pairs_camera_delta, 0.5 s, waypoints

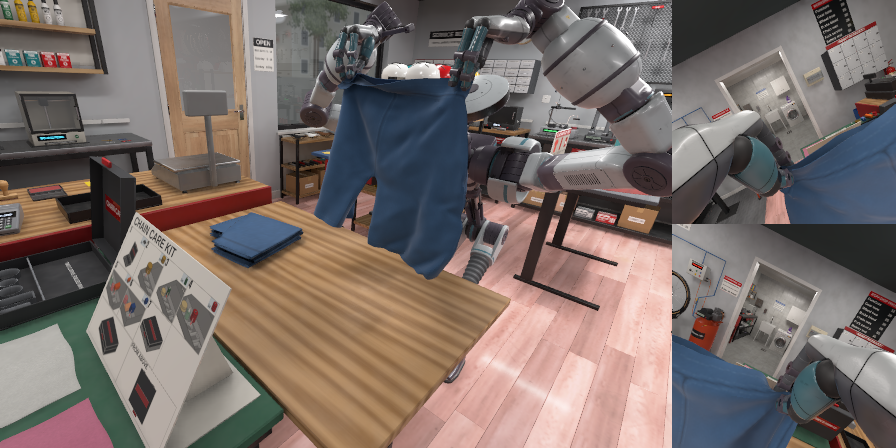R 36 -404 917, -23 97 -2, -61 -17 -77, 0, tips 19 44 153, 31 63 155, 6 64 154. L 262 -303 717, -43 89 16, 61 15 77, 0, tips 22 -45 154, 32 -63 155, 5 -58 154. Base. Camera 572, 5 -92 -39

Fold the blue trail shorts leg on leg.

R: position x=+0 y=-1 z=+0 thumb thumb_x=+5 thumb_y=+30 thumb_z=-13 index index_x=-3 index_y=-21 index_z=-9 middle middle_x=+0 middle_y=-8 middle_z=-4 | L: position x=+0 y=+0 z=+0 thumb thumb_x=+3 thumb_y=-32 thumb_z=-13 index index_x=-3 index_y=+20 index_z=-9 middle middle_x=+2 middle_y=+7 middle_z=-4 | base forward=+0 left=+0 turn_left=+0.0
